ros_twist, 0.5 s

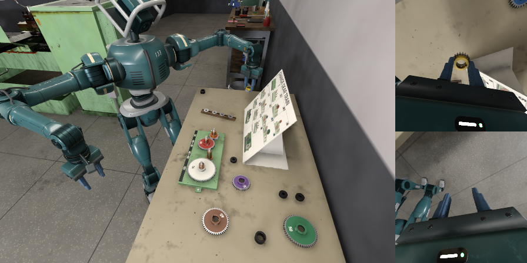R 430 -391 110, 0 0 -100, 44 -90 1, 51. L 311 510 123, 0 0 -100, 98 18 0, 32. Base. Camera 986 -313 687, -63 42 -66, 58 82 -3

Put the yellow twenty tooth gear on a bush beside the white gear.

right_twist: {linear: {x: 0.000, y: 0.000, z: 0.000}, angular: {x: 0.00, y: 0.00, z: 0.00}}
right_gripper: {position: 0.051}
left_twist: {linear: {x: 0.054, y: -0.110, z: -0.001}, angular: {x: 0.00, y: 0.00, z: -0.25}}
left_gripper: {position: 0.000}
cmd_vel: {linear: {x: 0.000, y: 0.000}, angular: {z: 0.000}}
